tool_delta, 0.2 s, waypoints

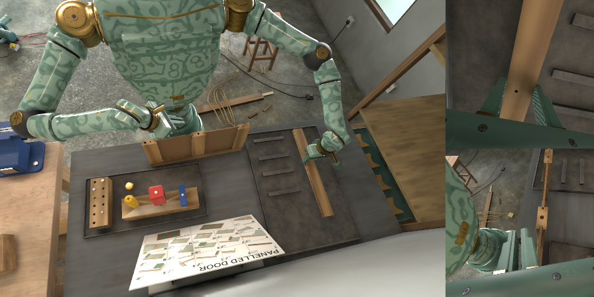R -72 693 420, 58 71 39, 55 2 -84, 6. L 481 893 388, -1 100 0, -98 -1 -19, 39. Base. Camera 961, 10 90 43, 99 -11 0

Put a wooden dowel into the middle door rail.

R522508532500501498494 L500500499500500500490
